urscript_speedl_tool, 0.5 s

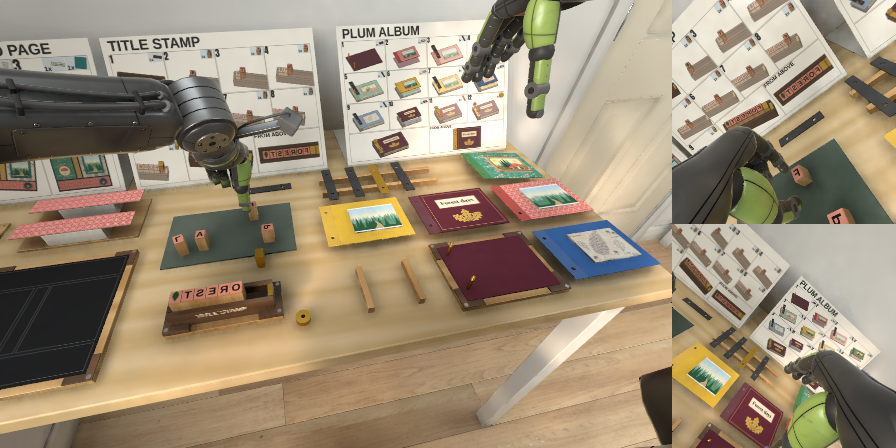R 199 139 391, 0 100 0, -28 0 96, 96, tips 15 -12 123, 21 106 124, 4 106 125, -13 107 122, -28 104 102. L -161 347 443, 1 100 -1, 24 -1 -97, 16, tips 15 -25 124, 16 -69 126, 7 -43 74, -10 -40 66, -21 -39 60. Base. Camera 416, 0 68 73, 100 0 0

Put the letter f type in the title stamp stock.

speedl(in_tool([0.000, -0.001, 0.000, 0.00, 0.00, 0.00]), a=5) # right
rq_move(0) # right
set_thumb([0.000, 0.000, 0.000]) # right
set_index([0.000, 0.000, 0.000]) # right
set_middle([0.000, 0.000, 0.000]) # right
set_ring([0.000, 0.000, 0.000]) # right
set_little([0.000, 0.000, 0.000]) # right
speedl(in_tool([0.005, -0.033, 0.013, -0.02, -0.01, -0.01]), a=5) # left
rq_move(212) # left
set_thumb([0.000, 0.000, 0.000]) # left
set_index([0.000, 0.000, 0.000]) # left
set_middle([0.000, 0.000, 0.000]) # left
set_ring([0.000, 0.000, 0.000]) # left
set_little([0.000, 0.000, 0.000]) # left
set_base([0.000, 0.000, 0.000])
